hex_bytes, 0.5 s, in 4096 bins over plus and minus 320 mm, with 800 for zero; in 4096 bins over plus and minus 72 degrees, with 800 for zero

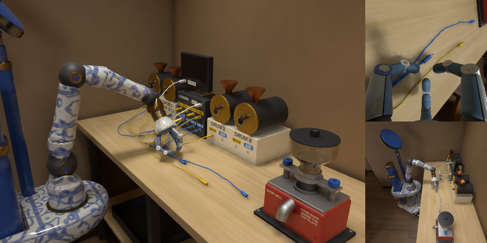R -28 556 1178, 43 79 -44, -35 -31 -89, 30, tips 0 -23 133, 20 12 132, -20 11 132. Base. Camera 599, 0 34 94, 100 1 0

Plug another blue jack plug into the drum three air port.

8098058687A47CC887DBA8008288007E67F380081A7F3800800800800
